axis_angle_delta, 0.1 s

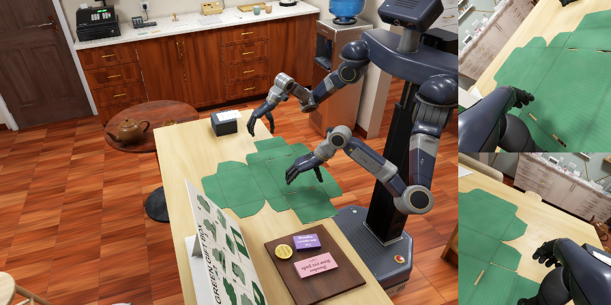R 496 -246 92, 4 22 -97, 98 -20 0, 71, tips 15 4 125, 21 90 126, 4 91 125, -12 90 122, -28 92 108. L 463 73 55, -4 2 -100, -84 54 5, 96, tips 15 12 123, 21 -106 124, 4 -106 125, -13 -107 122, -28 -104 102. Base. Camera 1007 895 914, -23 -77 -60, -94 34 -7

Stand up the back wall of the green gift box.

right position: 2.3 0.7 1.4; rotation: 0.56 -0.47 -0.69 20.0; gripper: 4.6; thumb: 0.0 1.2 -0.1; index: 0.0 -0.7 0.0; middle: 0.0 -0.4 0.0; ring: 0.0 0.0 0.0; little: 0.0 0.0 0.0
left position: -1.9 -6.5 -0.5; rotation: -0.13 -0.18 -0.98 14.3; thumb: 0.0 0.0 0.0; index: 0.0 0.0 0.0; middle: 0.0 0.1 0.0
base: 0.0 0.0 0.0
